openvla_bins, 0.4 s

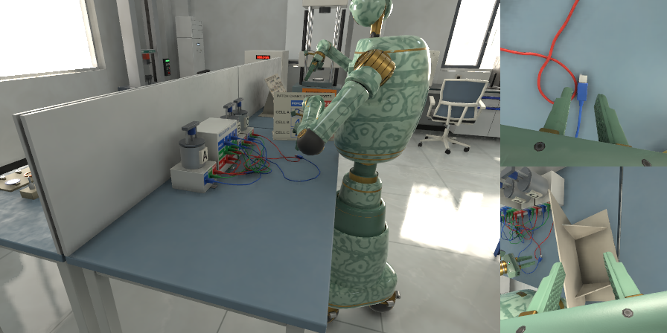R 336 -529 1683, -51 86 -8, 1 10 99, 50. L 233 -91 1315, -14 78 61, 87 -20 46, 30. Base. Camera 499, 1 -92 -40

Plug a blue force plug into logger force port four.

128 128 128 128 128 128 116 124 132 126 128 123 126 32 128 128 128
